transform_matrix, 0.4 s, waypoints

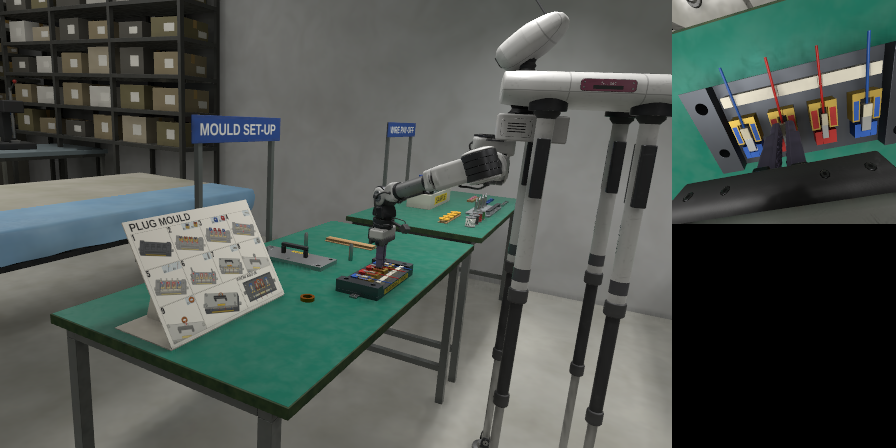R 550 171 59, 0 0 -100, 20 98 0, 7. Base. Camera 268 1665 523, 28 -94 -22, -95 -29 6
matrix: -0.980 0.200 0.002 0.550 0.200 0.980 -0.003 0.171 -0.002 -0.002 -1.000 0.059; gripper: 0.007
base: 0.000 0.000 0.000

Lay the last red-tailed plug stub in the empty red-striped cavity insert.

matrix: -0.978 0.207 -0.004 0.551 0.207 0.978 0.002 0.171 0.004 0.001 -1.000 0.051; gripper: 0.000
